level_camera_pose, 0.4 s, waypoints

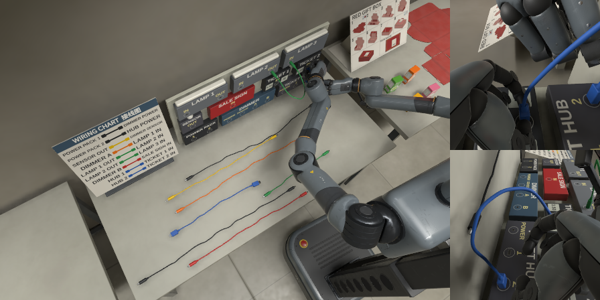R 457 1195 898, -48 57 66, -87 -23 -44, 15, tips 17 25 107, 26 67 109, 6 44 75, -13 41 67. L 381 1130 945, -37 59 72, -79 21 -58, 4, tips 17 -32 107, 25 -60 110, 6 -45 64, -14 -43 56. Base. Camera 1279, 0 90 43, 100 0 0
R614799475452557566413477456015t500500500i500500500m500500500r500500500 L595783486463559572421521442004t500500500i500500500m500500500r500500500 B500500500

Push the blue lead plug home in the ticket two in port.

Rt500499500r500500499 L596783486463559572421521442000t505479489i498523484
